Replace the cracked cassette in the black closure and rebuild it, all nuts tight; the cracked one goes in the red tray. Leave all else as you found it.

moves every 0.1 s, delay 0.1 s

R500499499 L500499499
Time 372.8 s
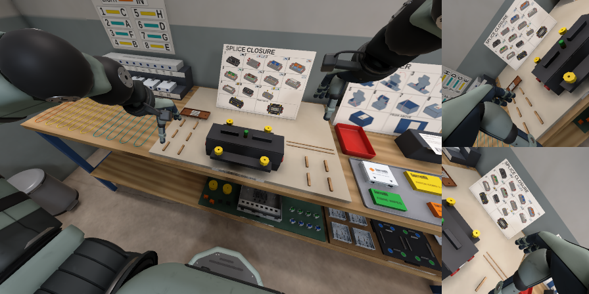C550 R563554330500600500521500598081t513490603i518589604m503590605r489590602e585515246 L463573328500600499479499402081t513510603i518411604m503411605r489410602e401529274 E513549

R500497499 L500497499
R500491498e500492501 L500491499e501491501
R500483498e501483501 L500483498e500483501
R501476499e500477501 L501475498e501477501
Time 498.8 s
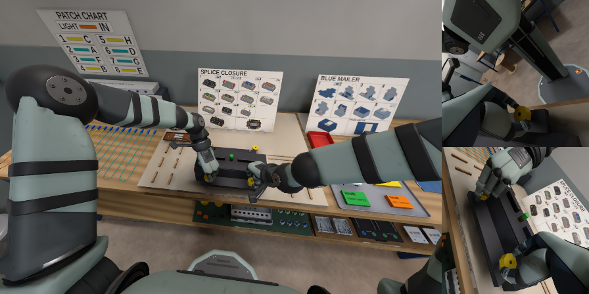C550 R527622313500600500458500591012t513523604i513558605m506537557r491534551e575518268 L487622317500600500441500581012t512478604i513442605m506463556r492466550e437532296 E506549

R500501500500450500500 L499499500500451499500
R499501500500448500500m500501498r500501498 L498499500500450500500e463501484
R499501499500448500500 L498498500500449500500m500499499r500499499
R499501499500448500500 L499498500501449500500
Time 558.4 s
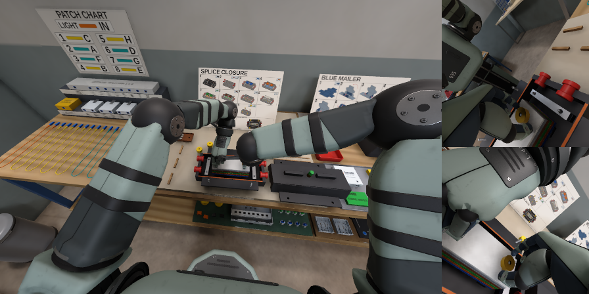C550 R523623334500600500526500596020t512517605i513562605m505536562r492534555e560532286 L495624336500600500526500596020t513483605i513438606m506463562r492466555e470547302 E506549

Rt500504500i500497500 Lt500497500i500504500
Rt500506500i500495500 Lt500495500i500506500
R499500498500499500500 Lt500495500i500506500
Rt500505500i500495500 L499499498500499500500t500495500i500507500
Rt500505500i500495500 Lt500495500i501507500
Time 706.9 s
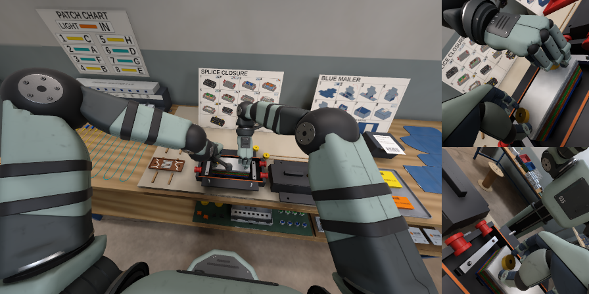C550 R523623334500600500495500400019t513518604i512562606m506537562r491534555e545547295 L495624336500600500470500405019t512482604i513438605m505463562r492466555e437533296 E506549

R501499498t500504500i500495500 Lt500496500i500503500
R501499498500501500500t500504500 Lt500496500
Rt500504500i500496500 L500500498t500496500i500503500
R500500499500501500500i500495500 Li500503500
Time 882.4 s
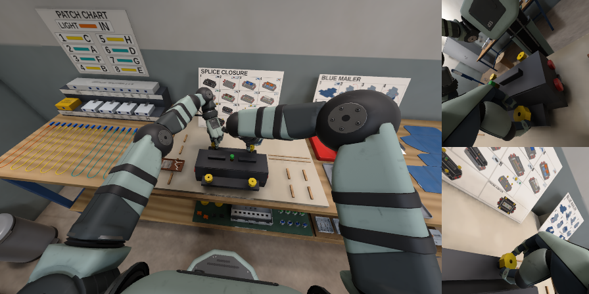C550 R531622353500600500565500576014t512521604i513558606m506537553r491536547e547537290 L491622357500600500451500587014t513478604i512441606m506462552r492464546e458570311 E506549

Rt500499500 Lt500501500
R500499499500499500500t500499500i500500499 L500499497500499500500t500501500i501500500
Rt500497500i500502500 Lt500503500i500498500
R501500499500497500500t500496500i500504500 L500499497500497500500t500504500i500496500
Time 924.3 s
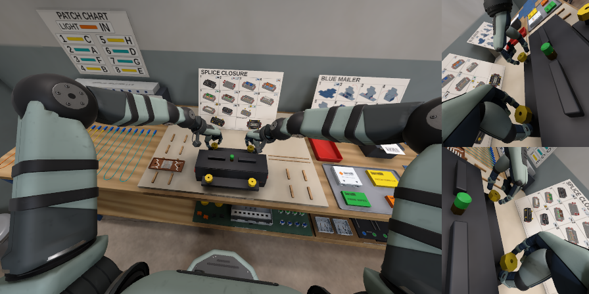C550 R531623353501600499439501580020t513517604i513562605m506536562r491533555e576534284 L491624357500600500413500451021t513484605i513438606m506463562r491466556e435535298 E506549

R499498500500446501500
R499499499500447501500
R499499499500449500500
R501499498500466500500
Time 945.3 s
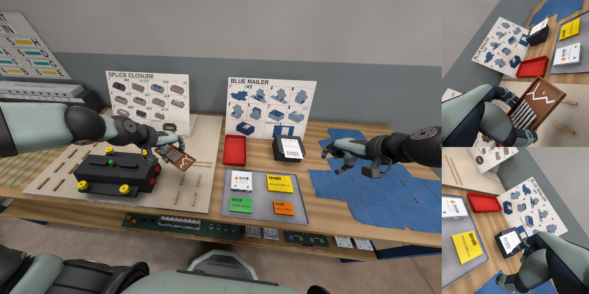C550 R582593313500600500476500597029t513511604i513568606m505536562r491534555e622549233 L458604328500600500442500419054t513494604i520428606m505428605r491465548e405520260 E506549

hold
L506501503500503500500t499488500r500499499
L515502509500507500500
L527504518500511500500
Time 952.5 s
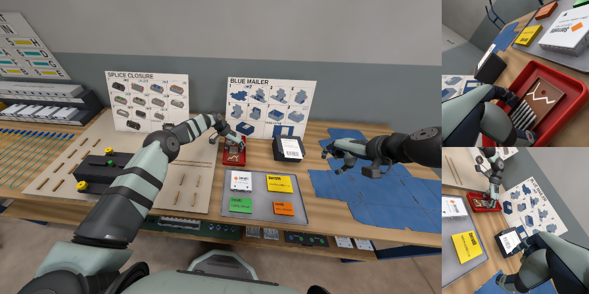C550 R582593313500600500476500597029t513511604i513568606m505536562r491534555e622549232 L514645369500600500400500509057t513496604i520427606m505427605r491464547e460575311 E506549

Lt500501500i500499500m500499500
Lt500503500i500497500m500496500
Lt500503500m500496500
Lm500496500
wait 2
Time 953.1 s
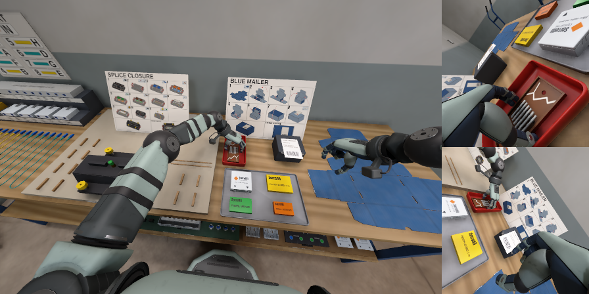C550 R582593313500600500476500597029t513511604i513568606m505536562r491534555e622549232 L514645369500600500400500509063t513499604i520424606m505423605r491464547e460575311 E506549

L498500498
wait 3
L499498498m500501500
L499495498
L499488498
L499481497
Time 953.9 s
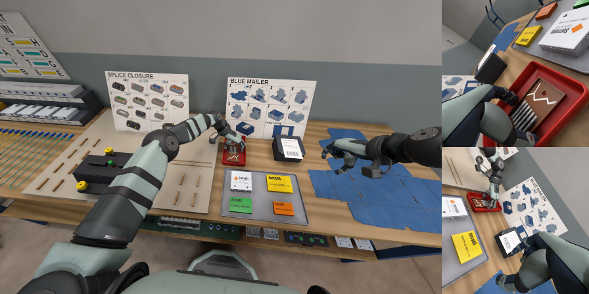C550 R582593313500600500476500597029t513511604i513568606m505536562r491534555e622549232 L514643368500600500400500509063t513499604i520424606m505423605r491464547e459573311 E506549

L498475495t500499500r500501504
L498471490
L497467482i500499500r500501504
L496464473r500501504
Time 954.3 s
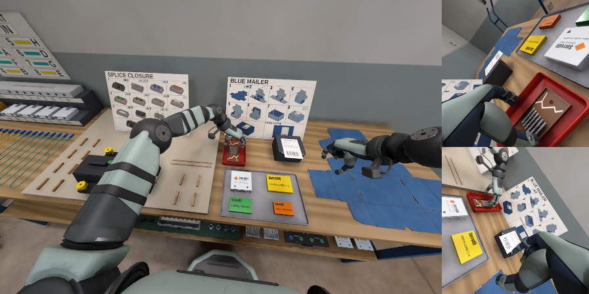C550 R582593313500600500476500597029t513511604i513568606m505536562r491534555e622549232 L514633366500600500400500509062t513499604i520424606m505423605r491465550e457565310 E506549

L495462467r500501504
L495461465r500501504
L495462466
L496465468
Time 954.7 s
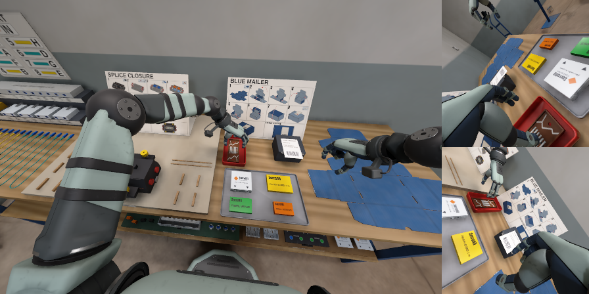C550 R582593313500600500476500597029t513511604i513568606m505536562r491534555e622549232 L513616351500600501400500509063t513499604i520423606m505423605r491466555e449540302 E506549

L497473475
L497481483
L498491491
hold
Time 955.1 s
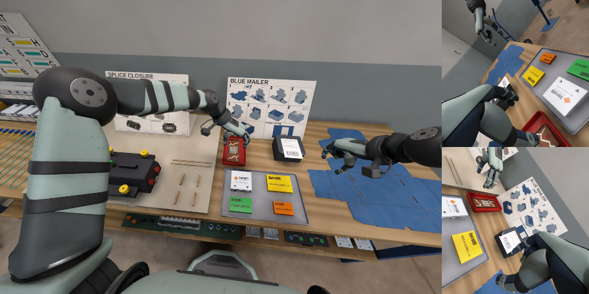C550 R582593313500600500476500597029t513511604i513568606m505536562r491534555e622549232 L512607344500600501400500509063t513499604i520423606m505423605r491466556e446532297 E506549

L499499499
hold
hold
hold
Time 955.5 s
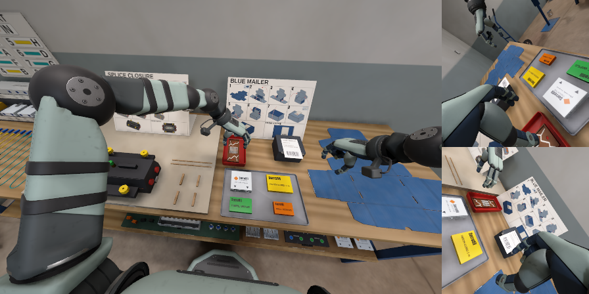C550 R582593313500600500476500597029t513511604i513568606m505536562r491534555e622549232 L512607343500600500400500509063t513499604i520423606m505423605r491466556e446532297 E506549

hold
hold
hold
hold
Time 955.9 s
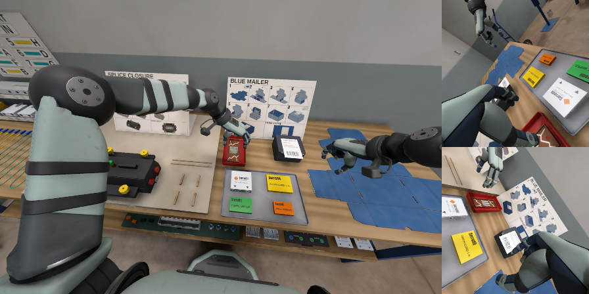C550 R582593313500600500476500597029t513511604i513568606m505536562r491534555e622549232 L512607343500600500400500509063t513499604i520423606m505423605r491466556e446532297 E506549

hold
hold
hold
hold
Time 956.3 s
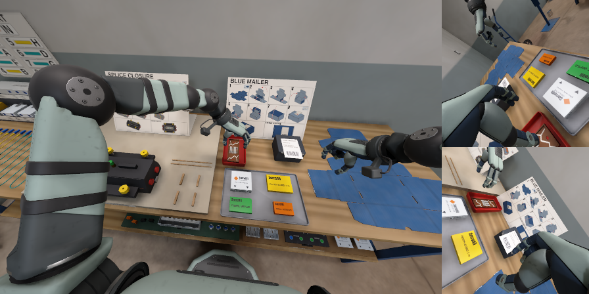C550 R582593313500600500476500597029t513511604i513568606m505536562r491534555e622549232 L512607343500600500400500509063t513499604i520423606m505423605r491466556e446532297 E506549

done
